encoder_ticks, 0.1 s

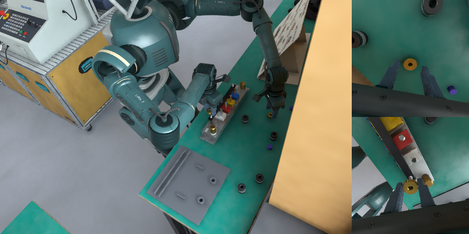R joints 87 28 -99 124 -98 83 -152, 317 -60 121, 0 0 -100, 93 -36 0, 29. L joints 90 16 -118 71 -81 64 92, 529 91 38, 0 0 -100, -63 78 0, 45. Torso joints 392. Base. Camera 670 -676 961, -43 48 -76, 86 49 -17
3041,2366,918,3461,931,2990,322,29,3071,2226,707,2861,1130,2773,3100,45,392,0,0,2048

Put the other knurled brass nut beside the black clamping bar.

3041,2366,918,3461,930,2989,323,19,3051,2219,701,2846,1121,2758,3098,45,392,0,0,2048
